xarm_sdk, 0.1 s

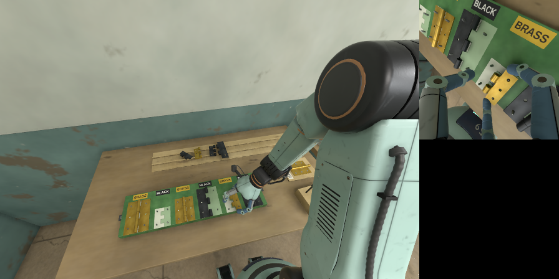R 284 48 904, 0 49 -87, 1 -87 -49, 72, tips 0 -38 145, 43 19 146, -43 19 147. Base. Head -12 46. Camera 51 194 1538, 68 -14 -72, -20 -98 0
arm.set_servo_cartesian([283.6, 47.9, 903.8, -150.6, -0.2, 0.8])
arm.set_gripper_position(428)
arm.move_thumb(0.0, -37.5, 145.4)
arm.move_index(43.2, 18.8, 146.2)
arm.move_middle(-42.8, 19.0, 146.6)
base.move(0.0, 0.0, 0.0)
head.move(-11.5, 45.9)

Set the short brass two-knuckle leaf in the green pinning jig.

arm.set_servo_cartesian([283.6, 47.9, 903.0, -150.5, -0.1, 0.9])
arm.set_gripper_position(472)
arm.move_thumb(0.0, -52.6, 146.4)
arm.move_index(45.7, 23.7, 146.2)
arm.move_middle(-45.3, 24.0, 146.6)
base.move(-0.2, 0.1, 0.0)
head.move(-11.5, 45.8)
